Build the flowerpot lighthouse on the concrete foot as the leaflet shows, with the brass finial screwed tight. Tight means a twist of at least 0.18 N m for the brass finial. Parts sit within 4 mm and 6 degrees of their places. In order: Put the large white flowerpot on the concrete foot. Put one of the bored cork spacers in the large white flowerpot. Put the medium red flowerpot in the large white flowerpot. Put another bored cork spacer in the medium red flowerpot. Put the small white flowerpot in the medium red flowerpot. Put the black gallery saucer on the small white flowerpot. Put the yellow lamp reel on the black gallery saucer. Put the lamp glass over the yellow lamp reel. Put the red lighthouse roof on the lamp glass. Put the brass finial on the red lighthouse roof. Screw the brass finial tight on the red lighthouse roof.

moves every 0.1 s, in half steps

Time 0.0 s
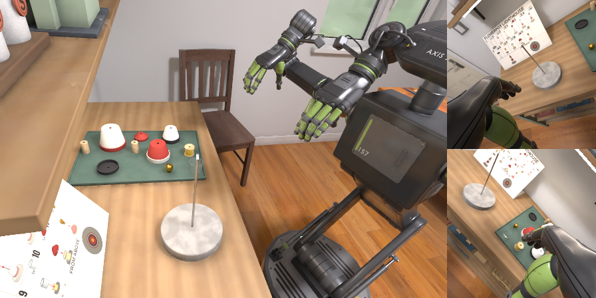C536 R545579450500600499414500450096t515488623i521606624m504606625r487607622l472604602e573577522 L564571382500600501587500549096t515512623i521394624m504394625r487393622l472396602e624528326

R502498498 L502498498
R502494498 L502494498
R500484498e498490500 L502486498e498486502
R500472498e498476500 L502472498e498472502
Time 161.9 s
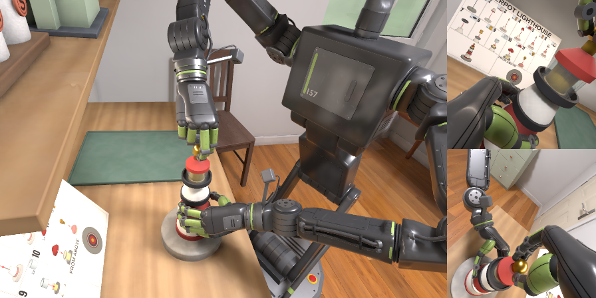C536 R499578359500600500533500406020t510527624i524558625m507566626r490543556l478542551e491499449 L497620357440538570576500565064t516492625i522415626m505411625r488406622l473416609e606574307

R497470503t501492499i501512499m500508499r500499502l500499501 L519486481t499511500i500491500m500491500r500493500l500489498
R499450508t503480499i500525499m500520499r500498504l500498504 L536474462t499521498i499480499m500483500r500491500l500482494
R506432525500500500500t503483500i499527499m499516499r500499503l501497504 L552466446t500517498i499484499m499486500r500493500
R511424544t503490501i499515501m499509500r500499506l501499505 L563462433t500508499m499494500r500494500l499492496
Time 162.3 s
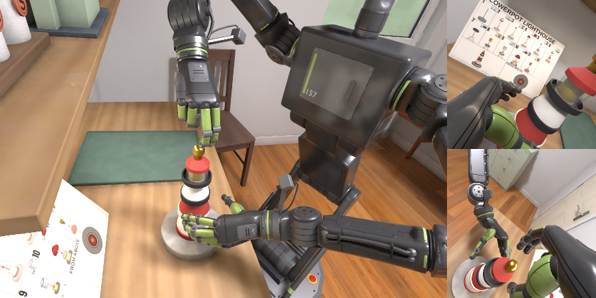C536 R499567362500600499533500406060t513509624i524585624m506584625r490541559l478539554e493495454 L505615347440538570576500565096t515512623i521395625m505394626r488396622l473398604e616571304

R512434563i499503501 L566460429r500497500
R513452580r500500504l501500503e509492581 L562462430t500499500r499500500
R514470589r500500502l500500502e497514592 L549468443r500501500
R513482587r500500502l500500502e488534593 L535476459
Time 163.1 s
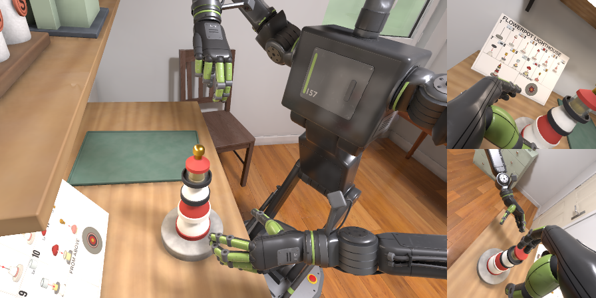C536 R503557389500600499532499405061t515509625i524585625m506584625r490540566l478539559e493500485 L519607331440538570576500565096t515511623i521395625m504395626r488395622l472397603e638567303

hold
hold
hold
hold
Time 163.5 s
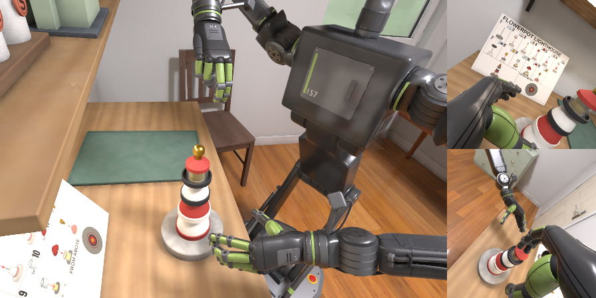C536 R503557388500600500532500405061t515509625i524585625m506584625r490540566l478539559e493500485 L519607331440538570576500565096t515511623i521395625m504395626r488395622l472397603e638567303

hold
hold
hold
hold
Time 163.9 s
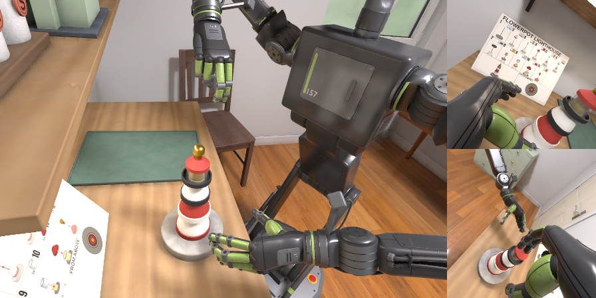C536 R503557388500600500532500405061t515509625i524585625m506584625r490540566l478539559e493500485 L519607331440538570576500565096t515511623i521395625m504395626r488395622l472397603e638567303

hold
hold
hold
hold
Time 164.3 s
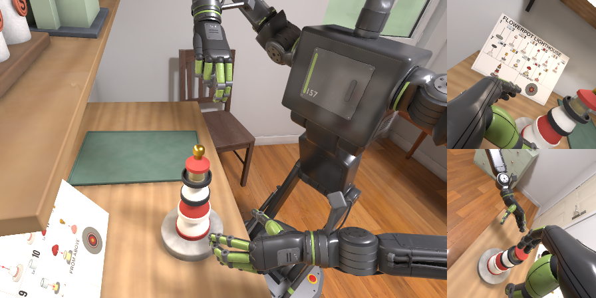C536 R503557388500600500532500405061t515509625i524585625m506584625r490540566l478539559e493500485 L519607331440538570576500565096t515511623i521395625m504395626r488395622l472397603e638567303

done
